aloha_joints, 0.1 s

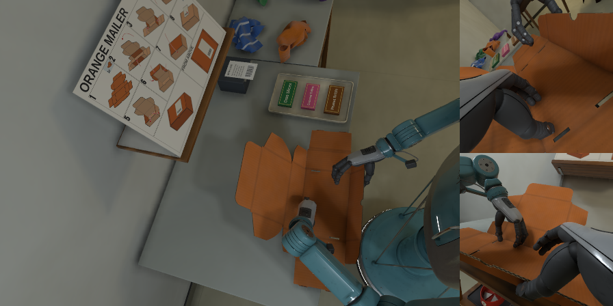R joints -8 31 -30 129 10 -35 47, 360 -62 842, 17 61 -77, 95 10 29, 67, tips 14 5 124, 21 87 125, 4 87 125. L joints 36 16 -33 87 58 -81 -55, 465 72 798, 1 0 -100, -6 100 0, 46, tips 16 -16 125, 21 -76 126, 4 -77 125. Torso joints 303. Base. Camera 437 335 1906, 28 -35 -89, -94 -28 -18
[0.628, 0.277, -0.568, 1.510, 1.015, -1.410, -0.955, 0.48, 0.016, -0.016, 0.125, 0.021, -0.076, 0.126, 0.004, -0.077, 0.125, -0.142, 0.540, -0.531, 2.257, 0.178, -0.614, 0.812, 0.70, 0.014, 0.005, 0.124, 0.021, 0.087, 0.125, 0.004, 0.087, 0.125, 0.303, 0.000, 0.000, 0.000]

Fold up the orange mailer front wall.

[0.618, 0.276, -0.571, 1.486, 1.017, -1.395, -0.982, 0.45, 0.014, -0.019, 0.125, 0.021, -0.077, 0.126, 0.004, -0.077, 0.126, 0.098, 0.551, -0.594, 2.209, 0.364, -0.865, 0.847, 0.56, 0.016, 0.010, 0.125, 0.021, 0.087, 0.125, 0.004, 0.087, 0.125, 0.303, 0.000, 0.000, 0.000]
